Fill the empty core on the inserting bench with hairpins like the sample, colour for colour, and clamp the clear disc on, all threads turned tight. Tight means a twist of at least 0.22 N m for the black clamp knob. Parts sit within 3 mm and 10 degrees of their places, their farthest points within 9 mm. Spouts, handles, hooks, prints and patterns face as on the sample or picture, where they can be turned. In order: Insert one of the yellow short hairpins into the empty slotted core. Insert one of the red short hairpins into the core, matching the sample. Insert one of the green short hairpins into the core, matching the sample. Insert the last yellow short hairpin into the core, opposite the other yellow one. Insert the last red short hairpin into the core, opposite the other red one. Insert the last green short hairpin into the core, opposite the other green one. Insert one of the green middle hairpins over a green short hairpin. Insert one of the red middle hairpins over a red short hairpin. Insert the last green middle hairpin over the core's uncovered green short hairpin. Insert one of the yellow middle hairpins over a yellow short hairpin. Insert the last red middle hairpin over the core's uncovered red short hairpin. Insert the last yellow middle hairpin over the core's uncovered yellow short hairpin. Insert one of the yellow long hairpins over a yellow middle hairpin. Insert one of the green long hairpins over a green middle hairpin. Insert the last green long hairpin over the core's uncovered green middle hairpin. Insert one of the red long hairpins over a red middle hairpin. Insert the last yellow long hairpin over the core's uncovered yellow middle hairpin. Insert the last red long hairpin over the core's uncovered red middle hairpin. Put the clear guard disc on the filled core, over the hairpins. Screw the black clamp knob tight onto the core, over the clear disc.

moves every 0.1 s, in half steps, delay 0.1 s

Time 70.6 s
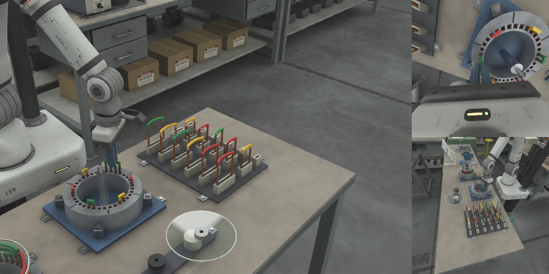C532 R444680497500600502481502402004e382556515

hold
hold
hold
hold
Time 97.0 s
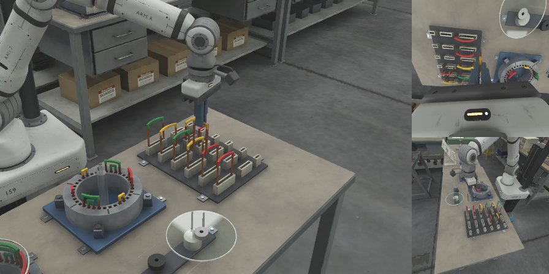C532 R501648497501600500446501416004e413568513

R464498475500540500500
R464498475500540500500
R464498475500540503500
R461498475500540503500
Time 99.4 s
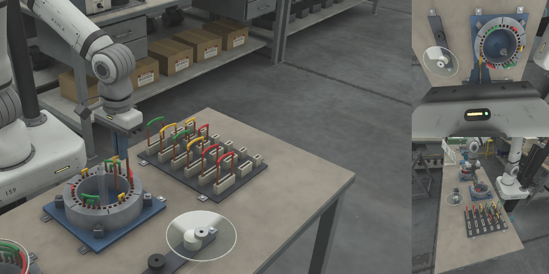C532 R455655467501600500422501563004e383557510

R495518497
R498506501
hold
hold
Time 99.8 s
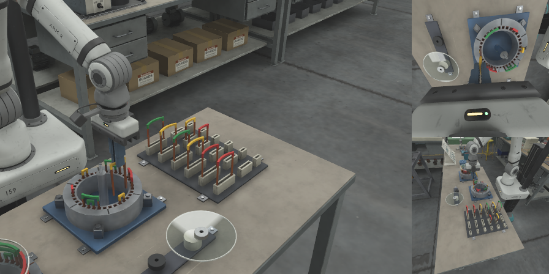C532 R454658466501600500424501565004e384557509

R500512500
R500526500
R500538500502498499500
R500538500
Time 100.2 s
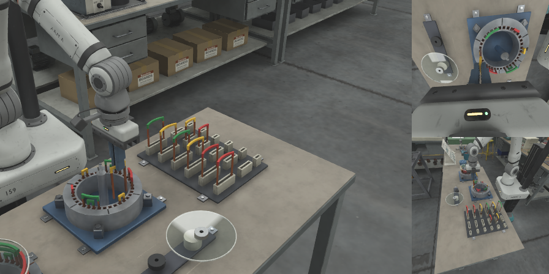C532 R454662466501600500424500565004e385557508

R498532501
R500526500
R500526500
R500532500
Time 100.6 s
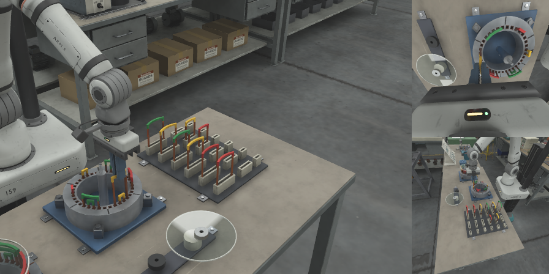C532 R454668466501600500424501564004e388558506

R500546500
R500558500
R499554498
R497542500
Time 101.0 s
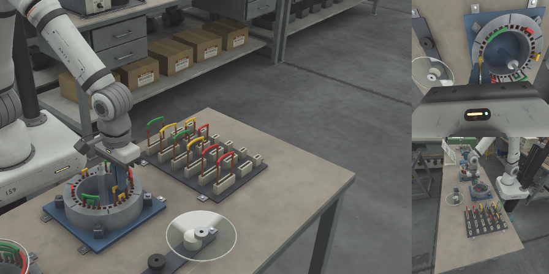C532 R454677466501600500424501564004e392560504

R497526500
hold
hold
R499510498500500500515
hold
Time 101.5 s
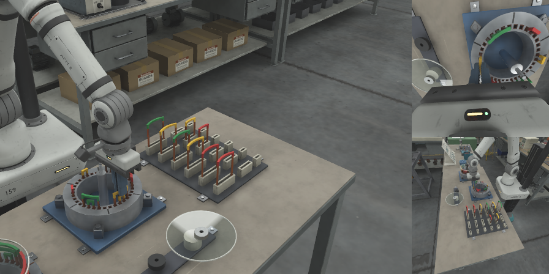C532 R454680466502600500424501565004e394561502

hold
hold
R500498500
hold
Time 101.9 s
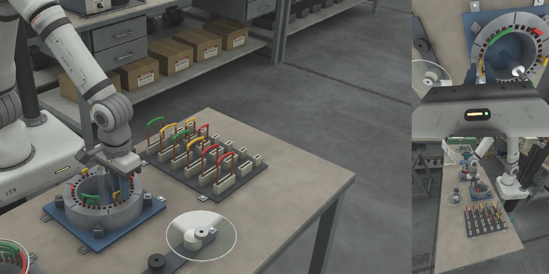C532 R454682466502600500424501565019e394561502

R500496500
R500488500
R501472504
R510452518
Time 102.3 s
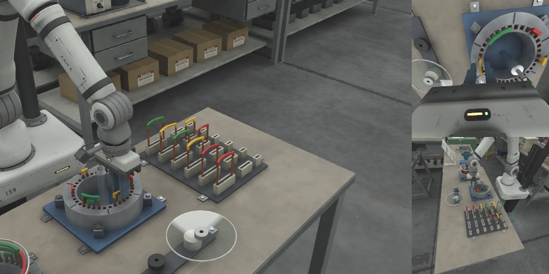C532 R454680466502600500424501565019e394561502

R522440536
R537444560
R548458580
R554474590501500502500
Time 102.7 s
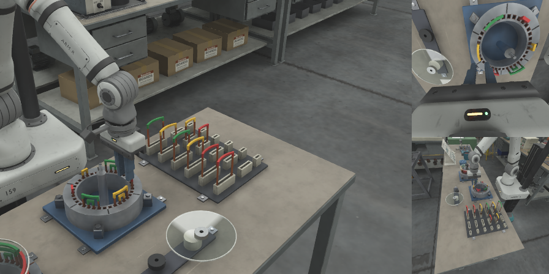C532 R458670473502600500424502564019e390559508

R557486593
R559494592
R559500592
R557502593
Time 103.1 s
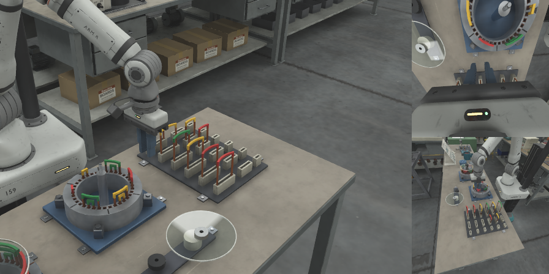C532 R470666492501600500424501564019e393559513

R557504593500500500500
R557506593
R557508593
R557506593
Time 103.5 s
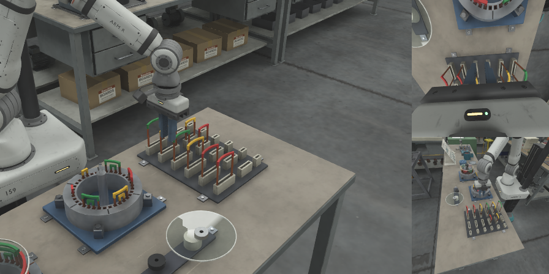C532 R481667511501600500424501564019e402562519

R557506593
R557508593
R557512590
R553514586
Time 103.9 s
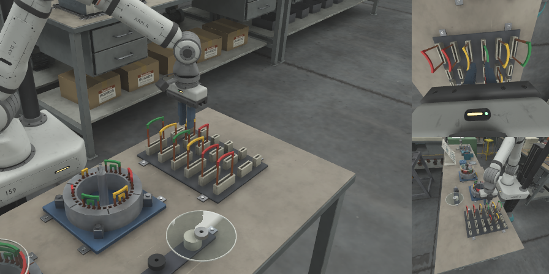C532 R493668530500600500424500564019e411567525

R546516577
R532516554
R518516531
R507510512
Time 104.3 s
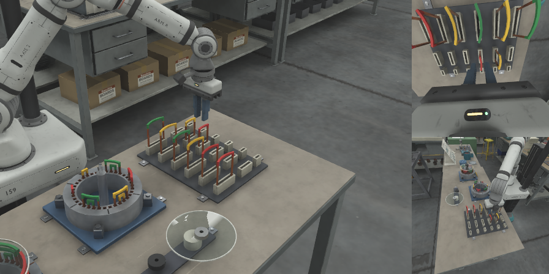C532 R503671545500600500424500564019e420573532

hold
hold
hold
hold
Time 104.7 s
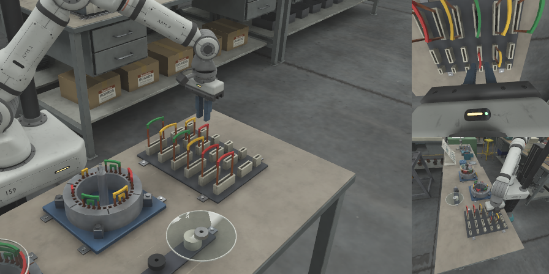C532 R504672547501600500424500564019e421574533

R500506500
R500516500500502500500
R500530500
R500536500
